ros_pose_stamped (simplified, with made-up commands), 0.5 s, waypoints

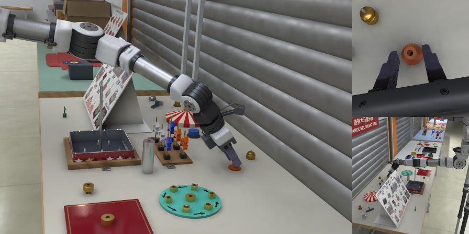R 990 -225 31, 57 0 -82, 0 -100 0, 36. Base. Camera 483 -1223 509, 29 90 -31, 96 -29 7
pose: {position: {x: 0.9905, y: -0.2248, z: 0.0306}, orientation: {x: -0.954, y: 0.001, z: -0.299, w: 0.000}}
gripper: {position: 0.0359}
base: {forward: 0.0000, left: 0.0000, turn_left: 0.000}

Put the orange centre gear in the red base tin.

pose: {position: {x: 0.9961, y: -0.2255, z: 0.0233}, orientation: {x: -0.954, y: 0.001, z: -0.300, w: 0.000}}
gripper: {position: 0.0000}
base: {forward: -0.0001, left: 0.0003, turn_left: 0.000}
